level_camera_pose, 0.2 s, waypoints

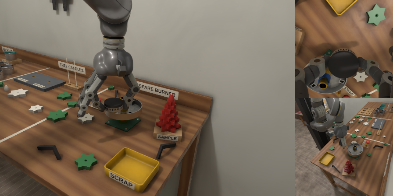R -92 307 589, -3 100 -1, -95 -3 -32, 51, tips 0 -39 176, 30 99 175, 0 35 178, -30 99 175. Camera 1239, 2 43 90, 100 -5 0
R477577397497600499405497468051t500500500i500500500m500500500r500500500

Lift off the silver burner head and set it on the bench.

R476579395498600499403497475036t500520495m500471490
